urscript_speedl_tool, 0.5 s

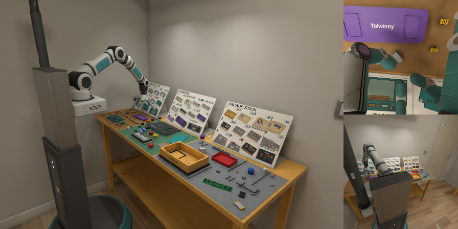R -248 553 1799, -1 100 1, 14 -1 99, 32, tips 0 -24 133, 112 -36 130, 14 20 132, -14 20 132, -113 -36 129. Base. Camera 1465, 0 31 95, 100 -1 0

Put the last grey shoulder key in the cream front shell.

speedl(in_tool([-0.006, -0.003, 0.013, 0.01, 0.00, 0.02]), a=5)
rq_move(203)
set_thumb([0.000, 0.000, 0.000])
set_index([0.000, 0.000, 0.000])
set_middle([0.000, 0.000, 0.000])
set_ring([0.000, 0.000, 0.000])
set_little([0.000, 0.000, 0.000])
set_base([0.000, 0.000, 0.000])
